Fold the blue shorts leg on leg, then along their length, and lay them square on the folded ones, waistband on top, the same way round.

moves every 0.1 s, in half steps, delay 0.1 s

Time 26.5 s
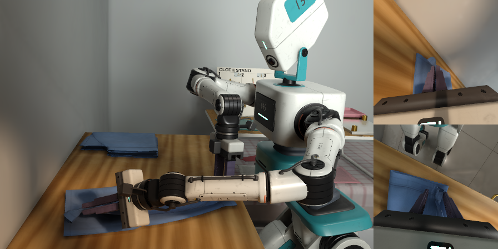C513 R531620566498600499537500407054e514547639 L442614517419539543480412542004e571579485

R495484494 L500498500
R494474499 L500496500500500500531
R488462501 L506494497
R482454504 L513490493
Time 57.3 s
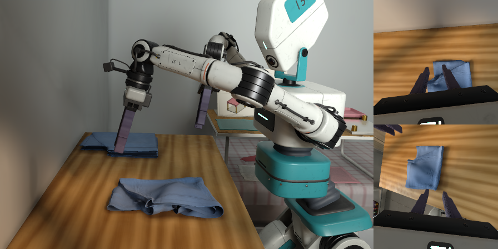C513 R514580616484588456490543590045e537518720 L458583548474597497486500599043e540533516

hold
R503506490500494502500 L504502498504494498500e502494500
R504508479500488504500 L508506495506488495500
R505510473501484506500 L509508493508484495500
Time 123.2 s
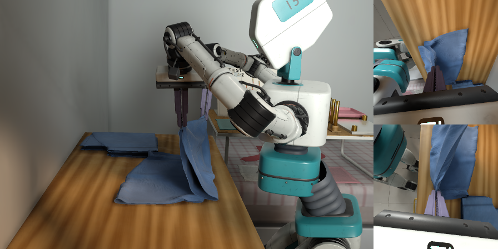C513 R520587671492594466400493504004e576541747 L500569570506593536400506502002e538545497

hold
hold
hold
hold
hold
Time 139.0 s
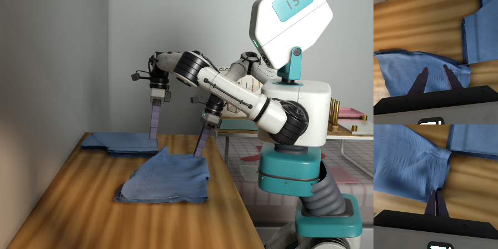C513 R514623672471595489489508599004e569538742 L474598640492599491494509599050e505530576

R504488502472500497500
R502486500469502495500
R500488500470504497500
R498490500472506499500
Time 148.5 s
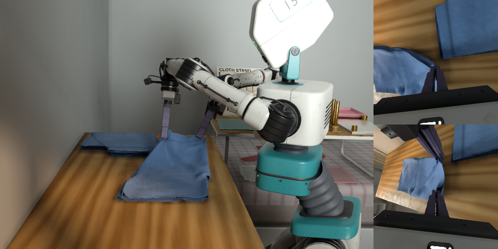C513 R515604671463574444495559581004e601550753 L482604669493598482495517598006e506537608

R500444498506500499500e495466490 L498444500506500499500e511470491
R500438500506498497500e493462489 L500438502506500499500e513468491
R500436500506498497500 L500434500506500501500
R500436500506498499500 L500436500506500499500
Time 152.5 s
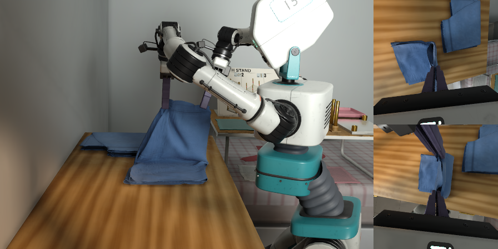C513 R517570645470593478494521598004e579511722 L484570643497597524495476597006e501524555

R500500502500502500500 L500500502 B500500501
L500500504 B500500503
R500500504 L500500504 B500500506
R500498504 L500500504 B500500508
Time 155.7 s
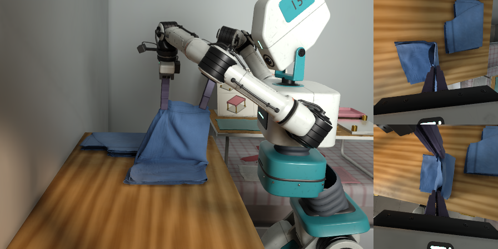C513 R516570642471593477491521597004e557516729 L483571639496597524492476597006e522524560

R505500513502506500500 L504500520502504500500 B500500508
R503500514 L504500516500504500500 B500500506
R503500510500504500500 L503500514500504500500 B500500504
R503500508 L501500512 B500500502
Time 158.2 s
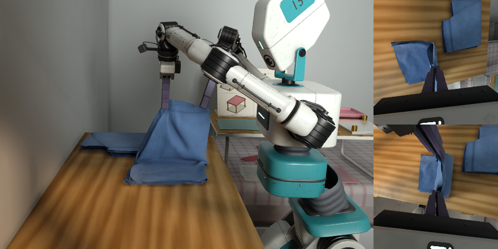C513 R517570645470593478494521598004e546527732 L484570642497597524494476597006e524525564

Re459538488
R500504496502500500500e460532482 L500504496502500500500
R500514486506500499500e467510473 L500514484506500499500
R501524474510500501500 L501524472508500501500
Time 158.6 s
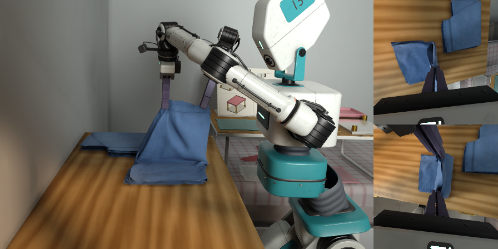C513 R517571644470593478494521598004e537535729 L484571642497597524494475597006e524525564

R502532464512498501500 L504530463512498501500
R504536459512498501500 L504534459514498500500
R503540457514498499500 L503538455514500500500
R503542455516498498500 L503542453516500500500
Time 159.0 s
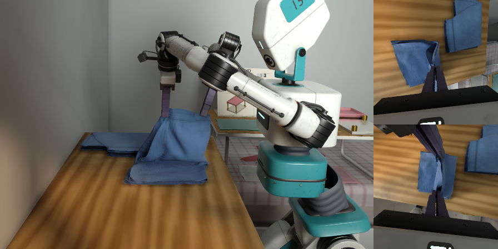C513 R517577637470594486493513599004e530532719 L484577635496594533493467594006e522529548

R501544454518498500500 L503544451518498500500
R503546451518498500500 L503544449518498502500e515538412
R503546451518498500500 L505546449518498502500e521540415
R503546453518498500500 L505546449518498500500e524546421
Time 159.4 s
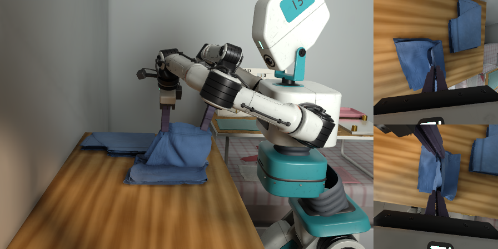C513 R518588626471596500492497600004e521528696 L485588623494588546493453588006e525540523

R505546453518498500500 L503546449518498498500
R503546453516496502500 L501546452518500500500
R503544457516496500500 L503544453518500500500
R504542461516498500500 L503542457516498500500
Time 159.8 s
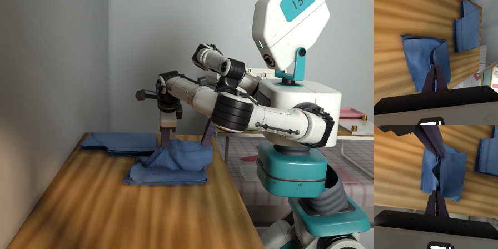C513 R518598616470595512490485598003e519529681 L486597613494582557492443582006e530549511

R504540465514498502500 L502540462514498500500
R503540468512498503500 L502540466512498501500
R501536472512498501500 L503536470512498501500
R501534476512498501500 L501534474512498501500
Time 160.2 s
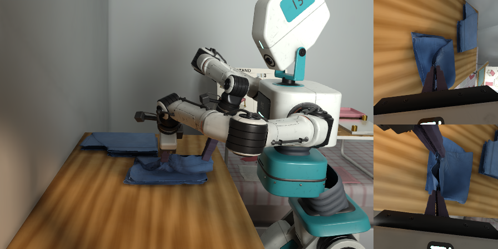C513 R519607608469592522489473596003e518532664 L486607604492575566491434574006e537559501

R504530477510498501500 L502530478510500501500
R502526482508498501500 L502526480508500501500
R500524486506500501500 L500522482508498501500
R501520488506500501500 L500520486506498501500
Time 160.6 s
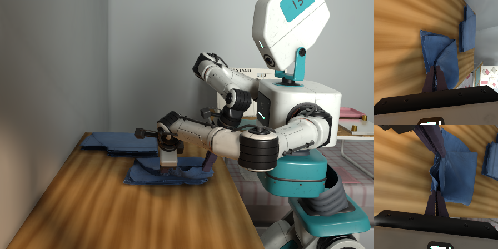C513 R520614604469590530488465593003e520535654 L487613599491569572491428569006e543566495

hold
hold
hold
hold
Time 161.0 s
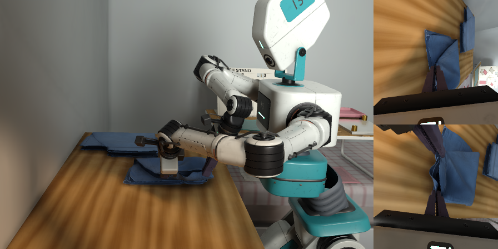C513 R520616602468589532488463592003e520537650 L487616598490567573491426567006e546568494

R500504496500500500510 L500504498502500500508
R501508494500500500509e495518494 L500508498
Re490532497 L500506498500500500500e500494500
Re486538501
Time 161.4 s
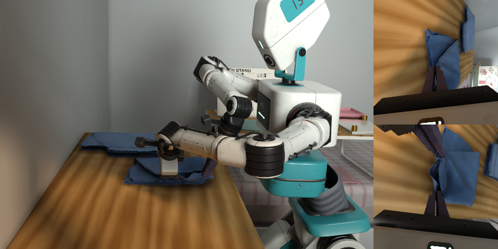C513 R520617601468589532488463592013e520538649 L487617597490567574491425566006e546568494

R498500500500500500505e486536503 L500498500500500500514
R500502498e494522499 L502502500
R500504496e502502496 L500506498
R500506496e506490495 L500506496
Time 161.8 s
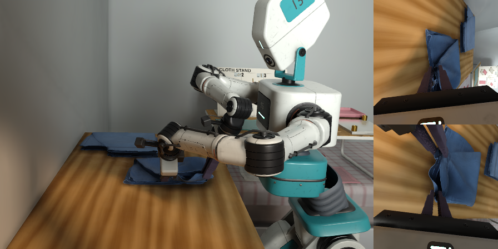C513 R520617601468589532488463592012e518545650 L487617597490567574491426566020e546567494

R500506496498500500500e506484497 L499504494
R501504490492500499500e502488504 L501504490498500500500
R502504484488500499500 L502506484494500499500
R501504476488500497500 L501504476492500499500
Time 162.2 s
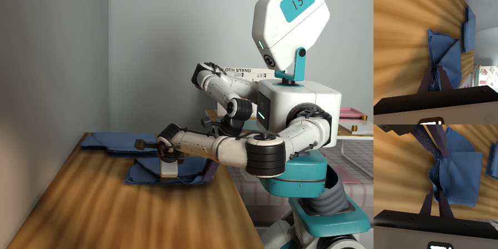C513 R520618599468590530488465593018e518543650 L487618596490567573491426567020e546568493

R501504472488500497500 L501502470490500499500
R503502470484500498500 L501500468490500499500
R503498468482500498500 L502500466488500497500
R501492470482500498500 L503494468486500498500
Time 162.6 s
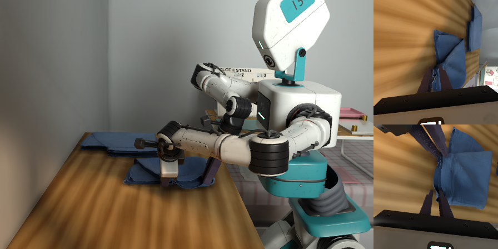C513 R520619594470593520488475596018e518544651 L487619590491572569491431572020e548566492

R501484472482500498506 L501484470482500498506
R502468482482500498500 L502468480480500498500
R501452492482500498510 L501452490480500498510
R498442502482500498500 L500442502477500496500e471452525
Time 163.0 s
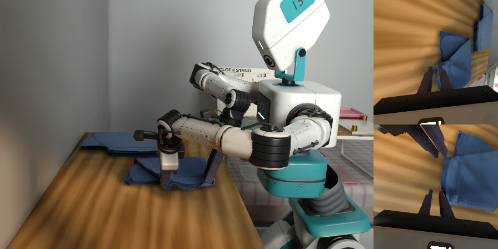C513 R521615588471596507487489599024e517543654 L488615583492581559489441580020e548562492

R499436512480500498504 L499436510473500495506e458444539
R498438522479500496500 L500440522474502497500e455444547
R499448528481500496500 L499448528475502497500e455448553
R499468524488500497500 L498466522484500498500e468464542
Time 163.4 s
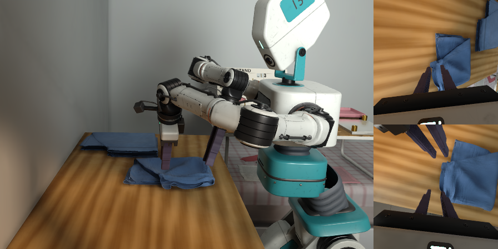C513 R520600591473596490487506599032e515538671 L488600586495591541489459591032e537548503

R499486512 Le488482519
R500498500500500500500
L500500500500500500500
hold
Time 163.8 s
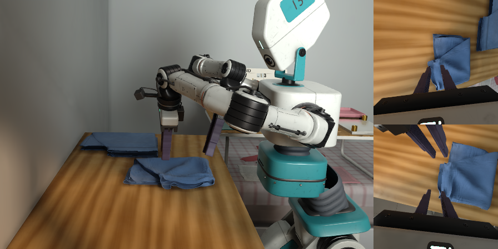C513 R520597593474596487487510599032e514538674 L488597588495593536488464592032e536546505

hold
B499500503
B498500510
B496500519
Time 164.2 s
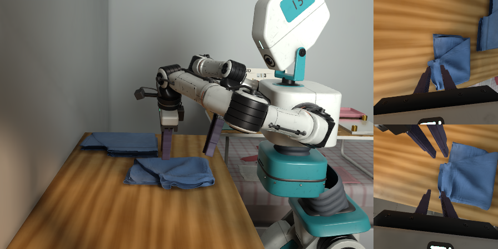C513 R520597593474596487487510599032e514538673 L488597588495593535488464593032e536546505

B494500529
L502500498 B493500539
R502500498 B491499547
L500500498 B489499555
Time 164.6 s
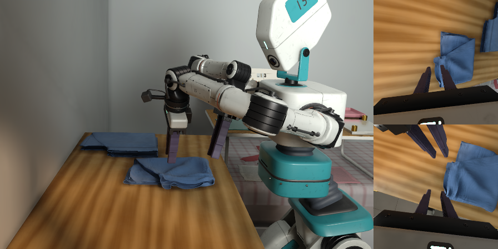C513 R525597586475596485479510597032e512538666 L493597579492593535480464591032e548546500

B488499561
B487500567
B486499572
L502500500 B485499575
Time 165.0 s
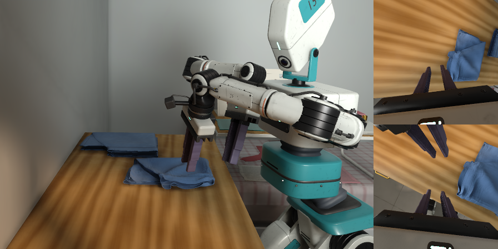C513 R538597573478596480461510592032e510538649 L507597560486593533463464586032e576546493

B485499578
B485499579
L500500498 B485499579
B485499577
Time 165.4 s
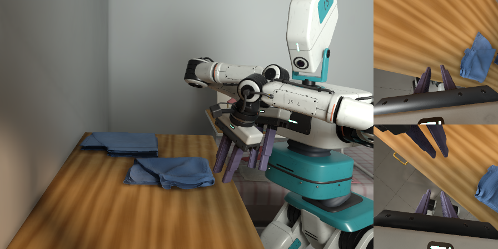C513 R557597560484596476441510580032e512538627 L531597540478593529444464575032e614546491

B485499575
B486499571
B487499566
B488499560
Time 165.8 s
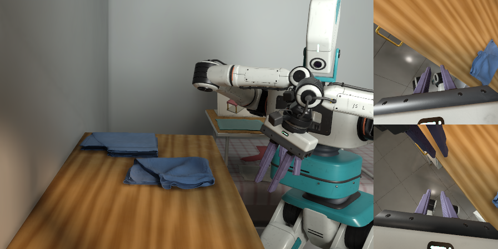C513 R578597553490596473424510564032e519538607 L557597526472593523428464560032e649546499

L498500502 B490499553
B492500546
B493500537
B494500528
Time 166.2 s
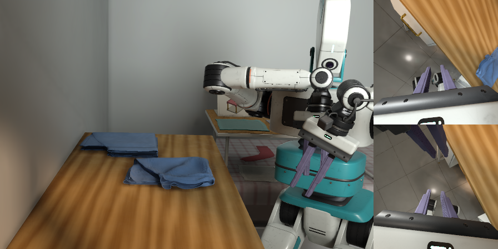C513 R593597550494596471414510550032e526538594 L577597521469593518419464547032e673546509

B496500518
R498500500 L498500500 B498500509
B496500502
R498500500 L498500500 B488500500
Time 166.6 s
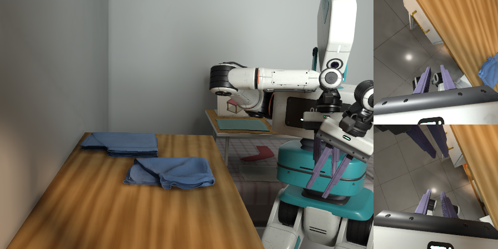C513 R599597550496596471411510545032e530538590 L585597520468593516417464542032e681546514

B477500499
B466500500
B457500500
B449500500
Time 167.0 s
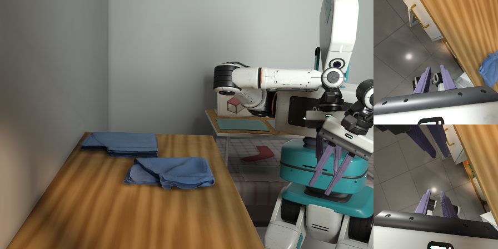C513 R605597559496596471411510545032e537538602 L591597530468593516417464542032e688546525

B442500500
B437500500
B435500500
L500500500 B435500500
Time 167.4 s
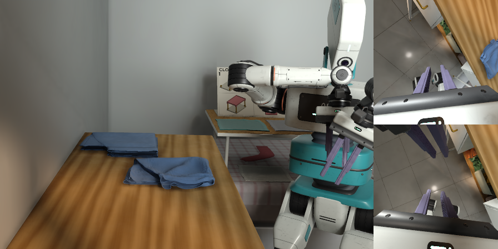C513 R619597582496596471411510545032e552538625 L605597552468593516417464542032e703546548

B436500500
B439500500
B444500500
B451500500
